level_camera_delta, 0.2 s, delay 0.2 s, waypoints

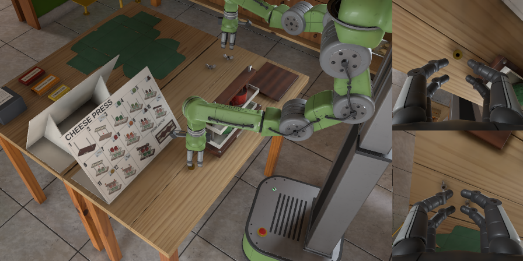R 148 1084 1425, 1 100 -1, -22 -1 -98, 13, tips 19 -15 146, 18 14 145, -18 12 145, -18 -13 145. L 3 1136 836, 0 100 0, 10 0 100, 35, tips 18 26 147, 18 -25 147, -18 -25 146, -18 25 146. Base. Camera 1203, 0 76 65, 100 0 0

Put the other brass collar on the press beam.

R508545549501512501505t500499500i500503502m500504502r500497502 L499499500500500500501t500500499i500500500m500500500r500500500 B500499500
